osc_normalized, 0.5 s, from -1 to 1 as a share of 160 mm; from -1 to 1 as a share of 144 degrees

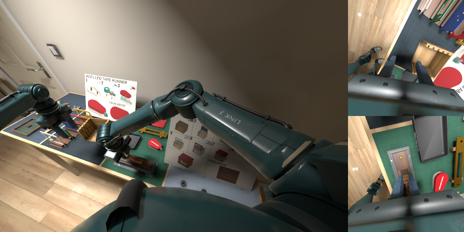R 449 118 86, 18 -1 -98, 82 -56 16, 15. L 597 351 176, -1 0 -100, 96 -29 -1, 54. Base. Head -17 43. Camera 109 -24 608, 70 -21 -68, -29 -96 0

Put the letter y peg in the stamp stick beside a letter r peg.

[-0.001, -0.004, -0.074, 0.000, -0.001, 0.001, 0.85, 0.000, 0.000, 0.000, 0.000, 0.000, 0.000, 0.02, 0.000, 0.000, 0.000, 0.000, 0.000]
